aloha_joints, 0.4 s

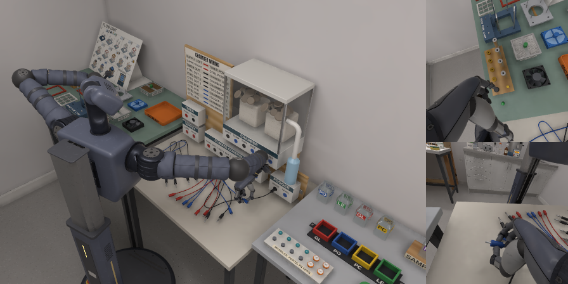R joints 85 63 -115 72 -69 104 56, 365 -502 865, -29 -33 -90, -74 67 0, 2, tips 18 36 106, 18 59 107, 7 46 62, -10 43 56, -22 42 50. L joints -12 115 14 126 -81 76 -42, 414 340 1057, 17 -49 -85, 0 -87 50, 72, tips 15 12 123, 16 -106 124, 6 -44 74, -10 -40 66, -21 -39 60. Torso joints 701. Base. Camera -743 -964 2133, 69 40 -61, 51 -86 1
[-0.209, 2.001, 0.250, 2.201, -1.408, 1.321, -0.741, 0.75, 0.015, 0.012, 0.123, 0.016, -0.106, 0.124, 0.006, -0.044, 0.074, -0.010, -0.040, 0.066, -0.021, -0.039, 0.060, 1.484, 1.107, -1.999, 1.253, -1.209, 1.811, 0.978, 0.02, 0.018, 0.036, 0.106, 0.018, 0.059, 0.107, 0.007, 0.046, 0.062, -0.010, 0.043, 0.056, -0.022, 0.042, 0.050, 0.701, 0.000, 0.000, 0.000]

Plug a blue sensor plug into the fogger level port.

[-0.208, 2.000, 0.250, 2.201, -1.408, 1.321, -0.741, 0.75, 0.015, 0.012, 0.123, 0.016, -0.106, 0.124, 0.006, -0.044, 0.074, -0.010, -0.040, 0.066, -0.022, -0.039, 0.060, 1.526, 1.104, -2.026, 1.370, -1.450, 1.812, 0.753, 0.00, 0.019, 0.049, 0.098, 0.021, 0.046, 0.100, 0.007, 0.046, 0.062, -0.011, 0.043, 0.056, -0.022, 0.042, 0.050, 0.701, 0.000, 0.000, 0.000]
